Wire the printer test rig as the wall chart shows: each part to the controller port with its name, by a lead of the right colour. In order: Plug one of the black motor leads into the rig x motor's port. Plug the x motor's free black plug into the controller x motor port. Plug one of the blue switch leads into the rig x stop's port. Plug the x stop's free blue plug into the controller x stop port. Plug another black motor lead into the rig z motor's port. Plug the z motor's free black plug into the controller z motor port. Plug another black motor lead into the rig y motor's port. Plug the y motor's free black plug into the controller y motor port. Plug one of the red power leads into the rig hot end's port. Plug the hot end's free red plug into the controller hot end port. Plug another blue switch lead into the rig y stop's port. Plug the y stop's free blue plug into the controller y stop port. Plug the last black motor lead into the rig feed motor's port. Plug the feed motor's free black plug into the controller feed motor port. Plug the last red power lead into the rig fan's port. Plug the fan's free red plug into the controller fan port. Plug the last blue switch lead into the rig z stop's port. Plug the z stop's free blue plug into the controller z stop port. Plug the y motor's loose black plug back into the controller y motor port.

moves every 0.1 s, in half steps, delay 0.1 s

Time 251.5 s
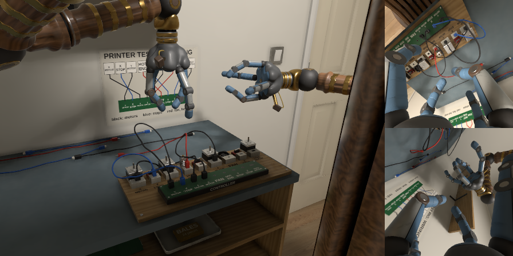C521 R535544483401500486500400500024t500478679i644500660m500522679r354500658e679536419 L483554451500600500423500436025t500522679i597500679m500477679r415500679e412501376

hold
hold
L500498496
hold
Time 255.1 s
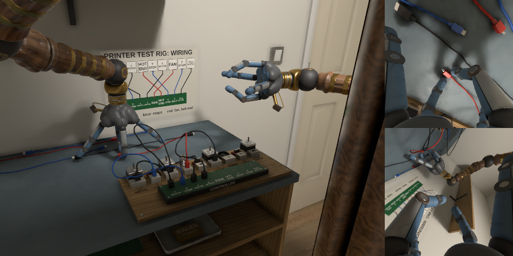C521 R535544483401500486500400500024t500478679i644500660m500522679r354500658e679535419 L440605471501600500464501593022t500521679i642500661m500479679r354500658e412499377

hold
L500500498500502500500
hold
hold
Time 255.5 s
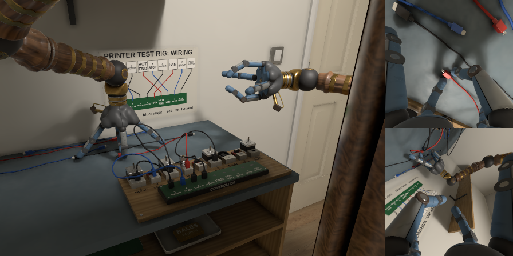C521 R535544483401500486500400500024t500478679i644500660m500522679r354500658e679536419 L440605472501600500464500593021t500520679i642500661m500479679r354500658e412498378

Lt500498500m500503500
L500502498t500496500m500505500
Lt500495500
Lt500496500m500505500
L498504496t500496500m500505500
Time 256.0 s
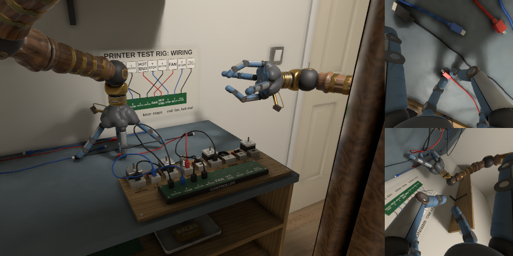C521 R535544483401500486500400500024t500478679i644500660m500522679r354500658e679536419 L440605472501600500464500593012t500516679i642500661m500484679r354500658e412498378

Lt500496500m500505500
Lt500499499i504500496m500502499
L500504498t500496497i502500498m500507495r503500503
Lt500492495i498500502m500512492r507500506
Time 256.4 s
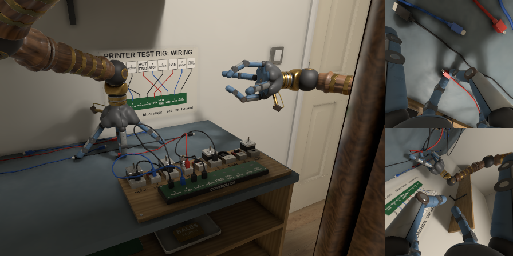C521 R535544483401500486500400500024t500478679i644500660m500522679r354500658e679536419 L440605472501600500465500593009t500514679i641500662m500486679r354500658e412498378

L500502498t500490495i495500504m500514492r507500506
Lt500491495i493500505r508500506
Li493500505r508500506
Li492500505r508500506
